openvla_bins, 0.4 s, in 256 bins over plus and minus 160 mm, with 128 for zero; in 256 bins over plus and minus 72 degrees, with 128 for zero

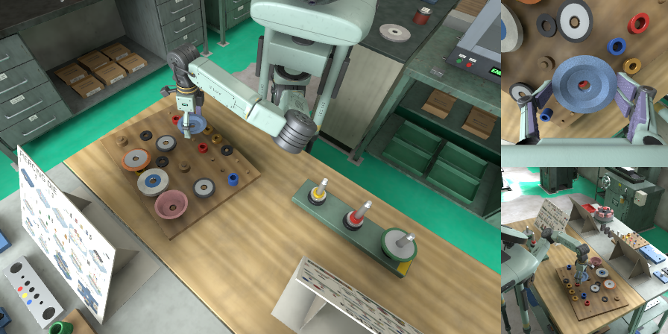R -203 -148 937, -9 60 79, 11 -79 61, 98. Base. Camera 835, 5 -57 -82

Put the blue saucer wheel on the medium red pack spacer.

194 151 102 128 134 135 183 128 128 128
